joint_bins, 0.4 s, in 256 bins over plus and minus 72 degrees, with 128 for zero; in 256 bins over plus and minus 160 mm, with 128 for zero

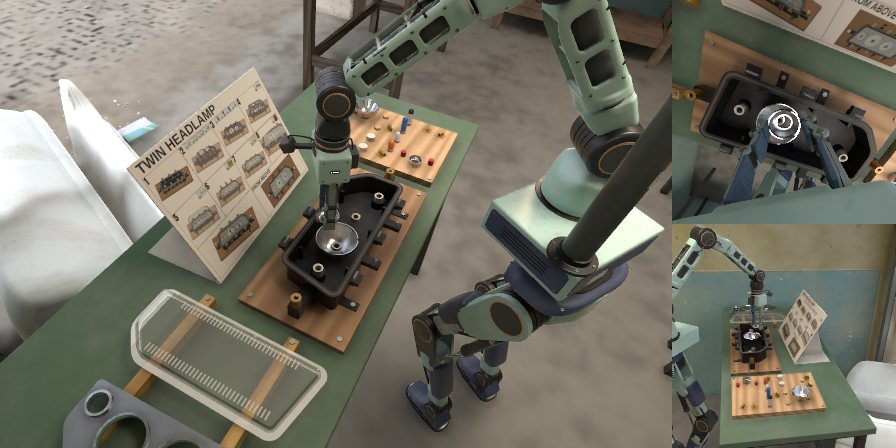R joints -58 34 5 98 -4 48 -5, 272 452 117, 0 0 -100, 94 -34 0, 49. Torso joints 392. Base. Camera -259 779 765, 56 -37 -74, -49 -87 6

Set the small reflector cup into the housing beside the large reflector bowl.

117 136 133 121 123 127 130 80 128 128 128 128
